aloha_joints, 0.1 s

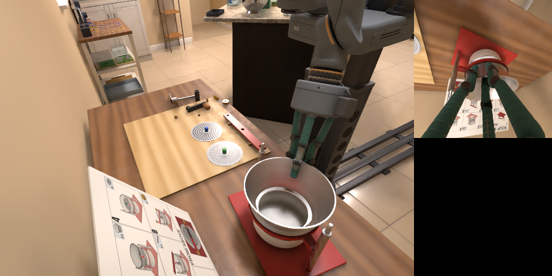R joints -3 -59 48 124 -143 21 132, 465 344 129, 36 22 -91, -84 49 -21, 24. Torso joints 862. Camera 785 587 533, -30 -71 -63, -89 44 -7
[-0.061, -1.024, 0.845, 2.159, -2.495, 0.370, 2.297, 0.18, 0.862]

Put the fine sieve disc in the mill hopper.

[-0.059, -1.028, 0.846, 2.160, -2.497, 0.374, 2.298, 0.21, 0.862]
